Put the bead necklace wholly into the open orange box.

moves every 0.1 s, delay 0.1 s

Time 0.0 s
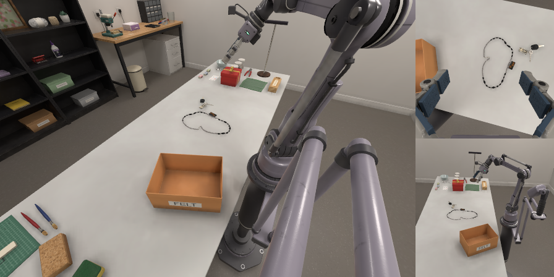C544 R517556428443581513527503596106

hold
R499503503
R497507507500499500500
R493515515500497500500
R488524523501495500500
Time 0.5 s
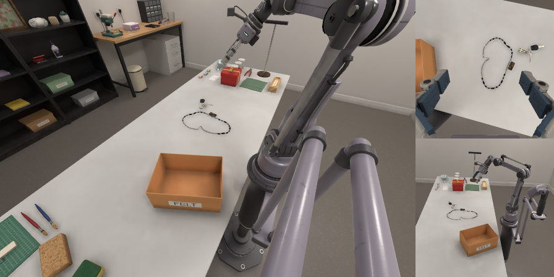C544 R516558430443581513526503597106

R485533530501493499500
R484538532501491499500
R484542532501491499500
R484543530501491499500
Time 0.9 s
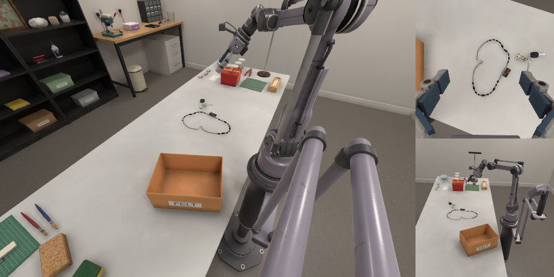C544 R511571441442581508516502599106

R484544529501492499500
R484544529501493500460
R484545527501495500460
R484545526500497499460
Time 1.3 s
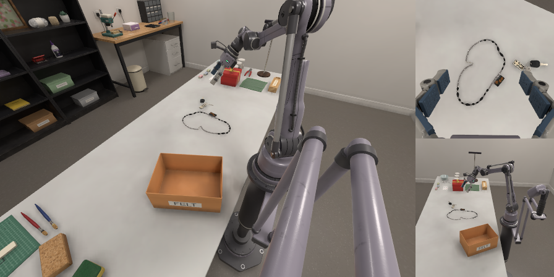C544 R503592455442582501503500600104

R482546525500498499460
R482546524500497500465
R482547522501497500500
R480548520501497500500
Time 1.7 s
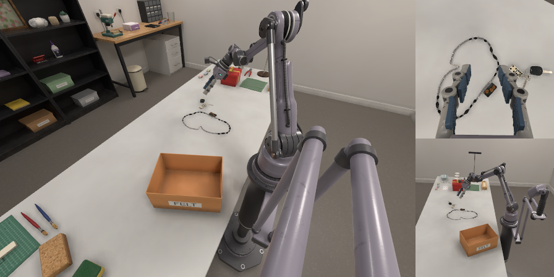C544 R495612466442582499498501600040

R480544515500497500500
R481538511500497500500
R485529506
R490519502500498499500
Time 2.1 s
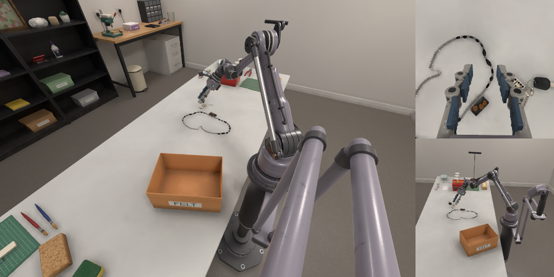C544 R487630471442582496494500600040

R494510500
hold
hold
hold
hold
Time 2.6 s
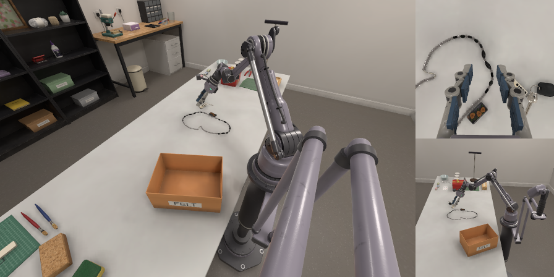C544 R485634472443582495493500600040

R497505500
R492511499
R483521498
R476528497500502500500
R475531496
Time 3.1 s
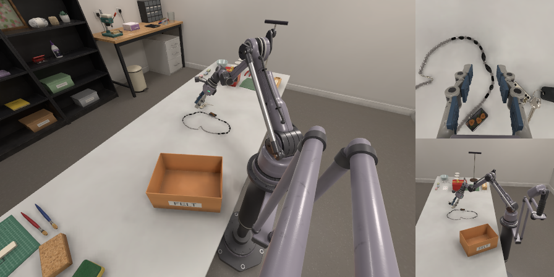C544 R481639471443582495493500600040

R478529496500500500500
R485524498
R491518499500499500500
R496510500
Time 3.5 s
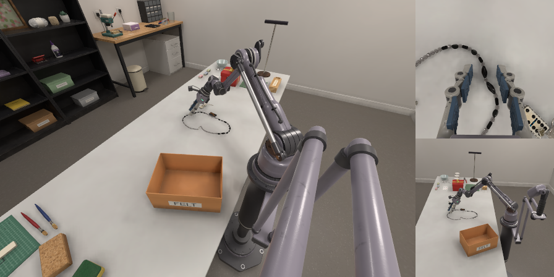C544 R472651470443582496494500600040

R498505499
R499505499500499500468
hold
hold
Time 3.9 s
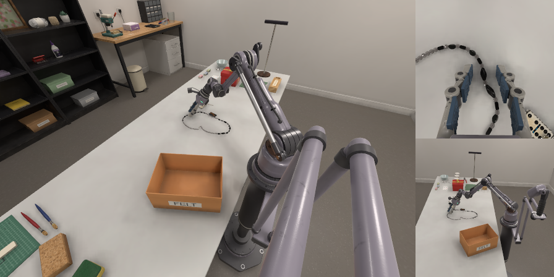C544 R471653470442582496493500600039

hold
R498505497
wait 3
R499501497
R499494497
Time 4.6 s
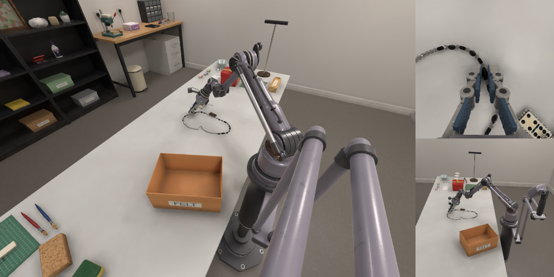C544 R471653471442582497493499600010

R499478499
R500461500
R500451500
R500446500
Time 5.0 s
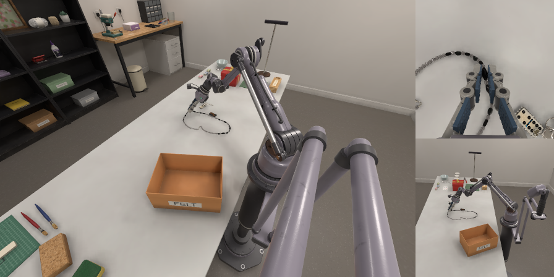C544 R471644470443582496492500600010

R500445500501501499500
R500445500
R500445500502500499500
R500445500502500499500
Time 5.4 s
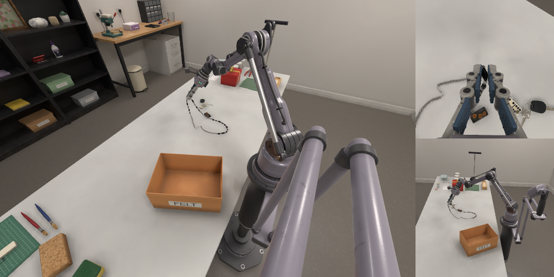C544 R471621470444583497493499600009

R500445500502501499500
R500445500503501499500
R500445500503501499500
R499445500503501498500
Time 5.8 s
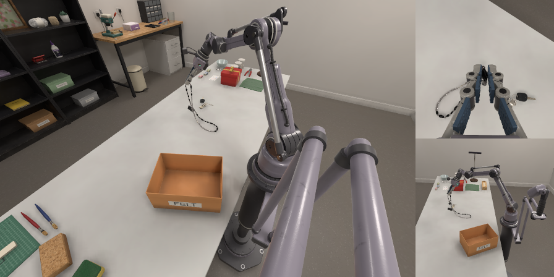C544 R471597470446584500494496600009

R498446497503500498500
R496445493503500498500
R494446488504499499500
R493447484504498499500
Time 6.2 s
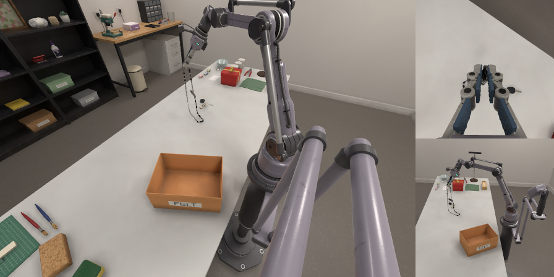C544 R470574468449586504494492600008

R492449480504498498500
R491451476504498498500
R492452472504497499500
R493454470503496499500
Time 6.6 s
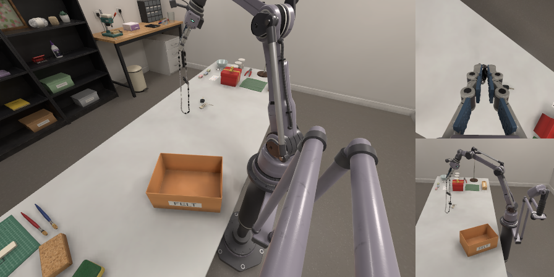C544 R467551460451587507491487599008

R494457466503496499500
R495459462504496499500
R496464458504495499500
R498470453504494499500
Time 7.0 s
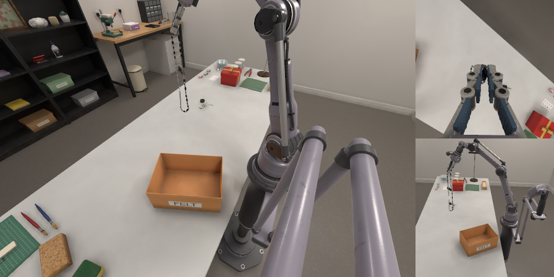C544 R465534448452588509486483597008

R501479449504494499500
R504487447504494499500
R506494446505493499500
R508498445505493499500
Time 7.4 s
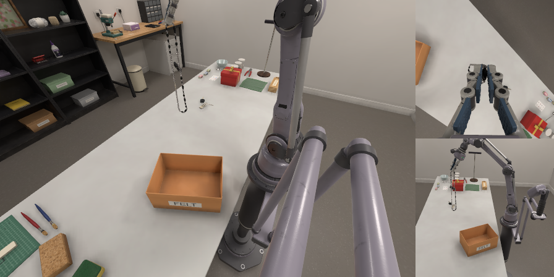C544 R465522424454588510476476594008

R510500445504492499500
R512500445504492500500
R513500446504491500500
R514500446504490500500
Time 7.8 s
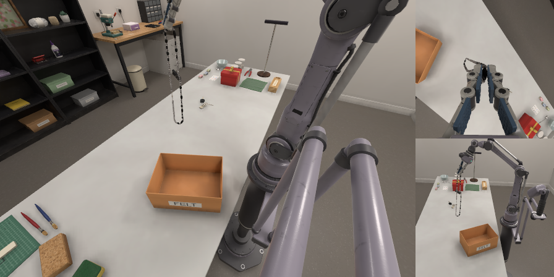C544 R468522400453588512465469589008

R516500446503489500500
R517500446503489500500
R517499447503487500500
R517499448503486501500
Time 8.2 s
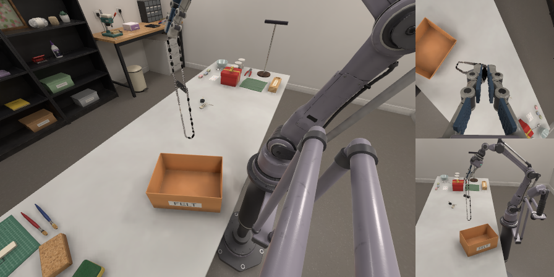C544 R475522377451587510453464580008

R518500451503486501500
R517500454502486501500
R515500459501486500500
R514500464501487500500
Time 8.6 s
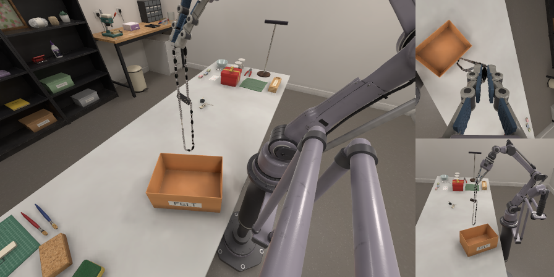C544 R482522356449586504438460567008

R512500470501489501500
R510499475501490501500
R508499479500491500500
R506499484500493500500
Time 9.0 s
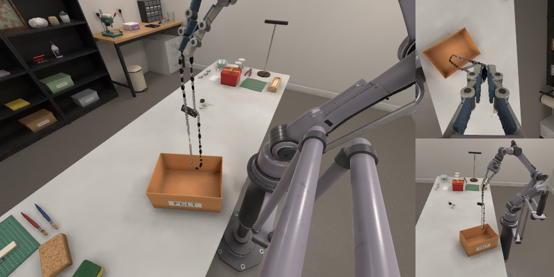C544 R487522344448585498429458556008

R504500490500496500500
R502500494500498500500
R501500497
R500500499500499500500
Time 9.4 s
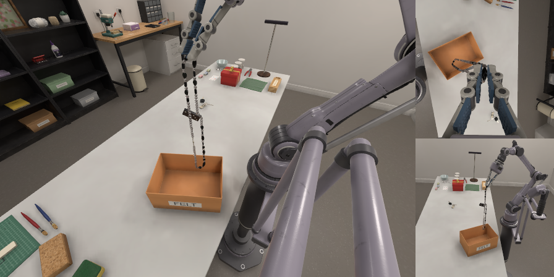C544 R489522337448585494424458550008

R500500500
hold
hold
hold
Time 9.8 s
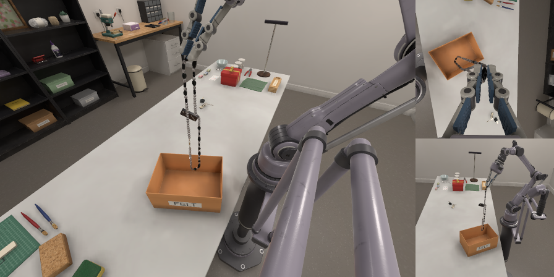C544 R490522337448585494424458549008

hold
hold
hold
hold
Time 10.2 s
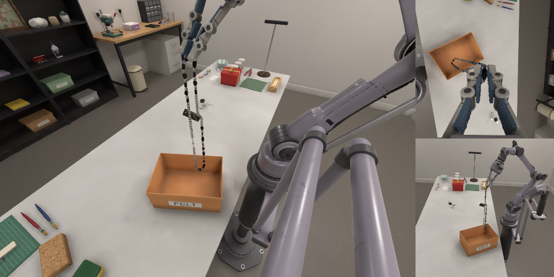C544 R490522337448585494424458549008

hold
hold
hold
hold
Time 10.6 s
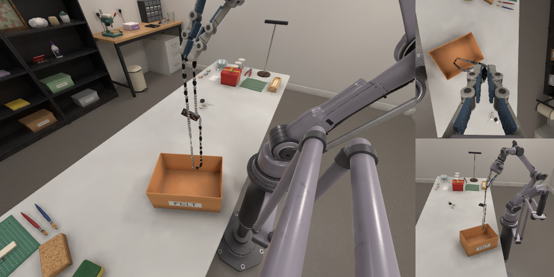C544 R490522337448585494424458549008

hold
hold
hold
hold
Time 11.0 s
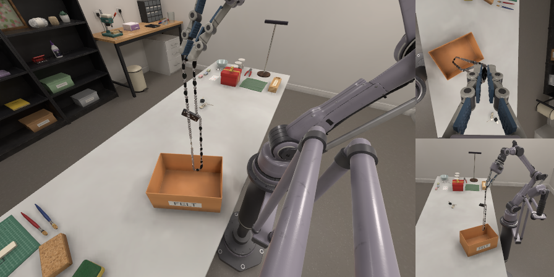C544 R490522337448585494424458549008

hold
hold
hold
hold
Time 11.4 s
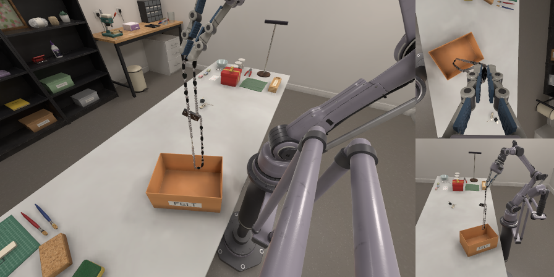C544 R490522337448585494424458549008

hold
hold
hold
R500504500
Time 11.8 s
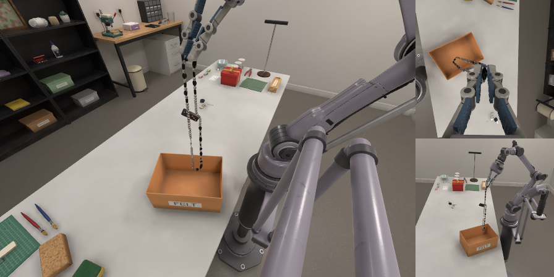C544 R490522337448585494424458549008

R500511500
R500525500
R501539500500500499500
R501549500499500497500
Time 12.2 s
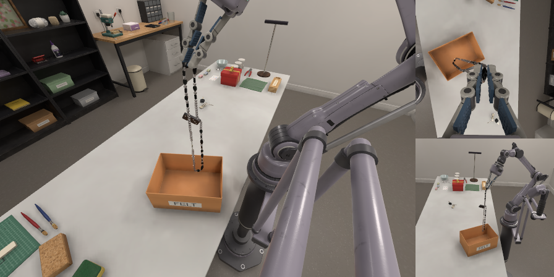C544 R489527337448585494424458549008

R501553500499500495500
R501555500499499494500
R501554500499499493500
R501555500499499492500
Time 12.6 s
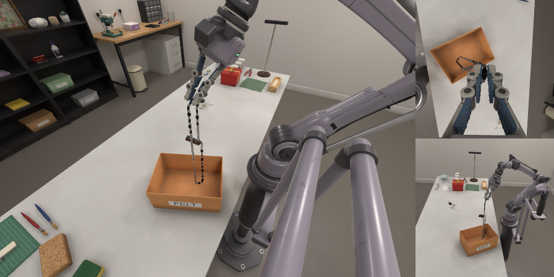C544 R490550337454588492421463549008

R501555500500499492500
R501554500500499492500
R501554500499499491500
R499554500499499491500
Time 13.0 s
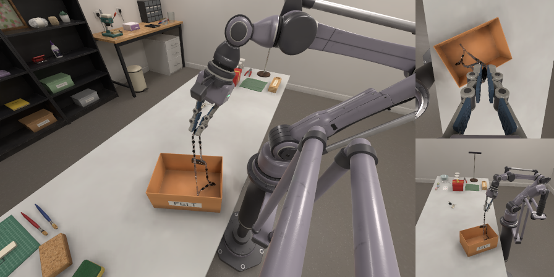C544 R490574337464593491417473548008

R496555499499499491500
R492553498499498492500
R489552498499498493500
R486548498499498494500
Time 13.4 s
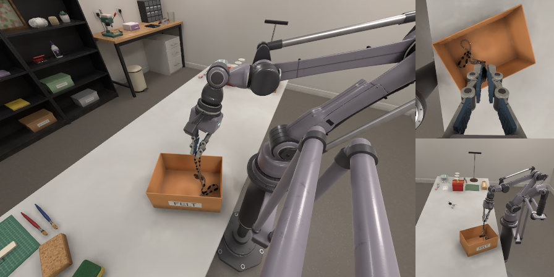C544 R489595337475596489414483547008

R485545497499498495500
R483543497500497497500
R480542497500497498500
R478540497500498498500
